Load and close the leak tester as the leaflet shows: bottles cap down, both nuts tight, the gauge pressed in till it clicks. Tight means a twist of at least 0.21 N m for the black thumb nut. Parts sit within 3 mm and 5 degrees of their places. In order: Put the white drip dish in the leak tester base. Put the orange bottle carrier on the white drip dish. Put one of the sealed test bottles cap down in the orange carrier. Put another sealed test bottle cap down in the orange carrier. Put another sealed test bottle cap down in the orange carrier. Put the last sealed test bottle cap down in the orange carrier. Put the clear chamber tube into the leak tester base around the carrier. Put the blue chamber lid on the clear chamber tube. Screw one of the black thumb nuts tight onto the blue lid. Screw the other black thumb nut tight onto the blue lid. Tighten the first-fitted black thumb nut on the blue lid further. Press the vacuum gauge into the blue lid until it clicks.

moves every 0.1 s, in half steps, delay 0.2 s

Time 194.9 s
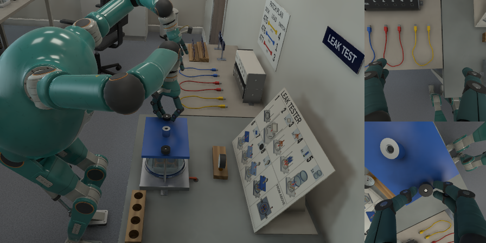C535 R496650471500600500415500552033t500474645i512524646m488524646e473590400 L510640560538593497493500400126t500584640i512417642m488418641e450590626

hold
R500496500500498500500
R500476498500494500500
R500456494500486500500
R501456482500464500500t500499501
R502464468500436500500
R501476456500416500500
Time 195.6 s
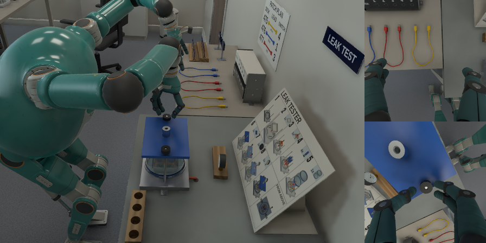C535 R496645471500600500412500548035t500473645i512526647m488525647e472588400 L510640560538593497493500400126t500584640i512417642m488418641e450590626

R501486450498404502500e474506466
R501494450498398502500e474510466
R501498452500398502500e474512468
R499502454500398500500e474514470
R499504456500398500500e474512472
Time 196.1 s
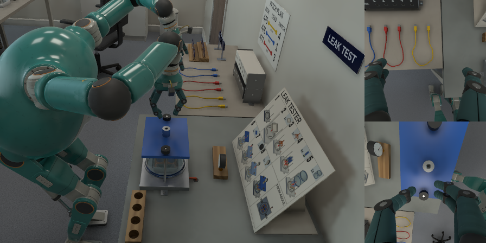C535 R496639459500600500404500471036t500472646i512526647m488525647e465589392 L510640560538593497493500400126t500584640i512417642m488418641e450590626

R501504456498396500500
R501502456498396500500
R501504456500398502500
R501506454500398502500
R501506452500398502500e466502476
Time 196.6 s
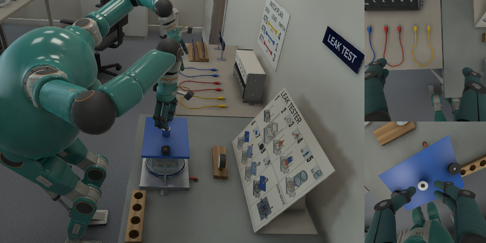C535 R496640447500600500470500405036t500472646i512526647m488525647e458593383 L510640560538593497493500400126t500584640i512417642m488418641e449590626

R499504448500398502500
R499504450500408500500
R501506452500422500500
R502504464500446500500
R501502480498470500500
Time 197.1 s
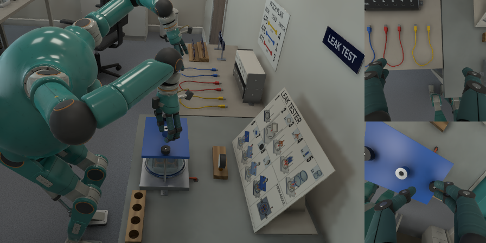C535 R496641433500600500558500419036t500472646i512526647m488525647e449595377 L510640560538593497493500400126t500584640i512417642m488418641e450590626

R499502490498486500500
R500500496500494500500
hold
hold
hold
